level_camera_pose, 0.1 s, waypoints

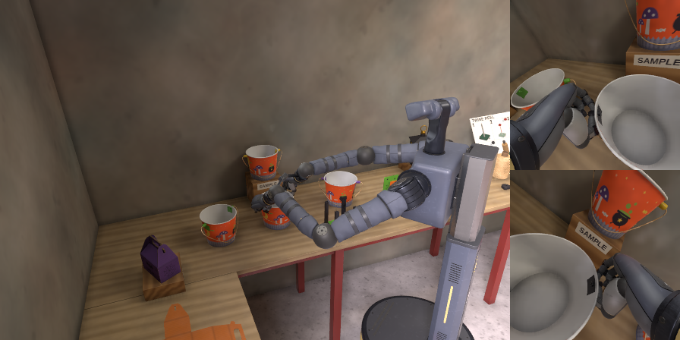R 101 943 1648, -15 99 3, -41 -9 91, 0, tips 10 37 104, 19 56 108, 7 45 63, -10 43 55, -22 42 51. L -27 944 1524, 11 91 39, 88 9 -46, 0, tips 11 -37 104, 19 -56 108, 6 -45 63, -10 -43 56, -22 -42 51. Base. Camera 1063, -3 43 90, 100 7 0
R525736662485599503459491591000t500500500i500500500m500500500r500500500l500500500 L493736631511591539588509454000t500500500i500500500m500500500r500500500l500500500 B500500500

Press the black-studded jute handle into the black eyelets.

R526735661485599502448490585000t509515491i503484489r500500501 L494736632513591539585509449000t508485491i504519487m500500501l501501500
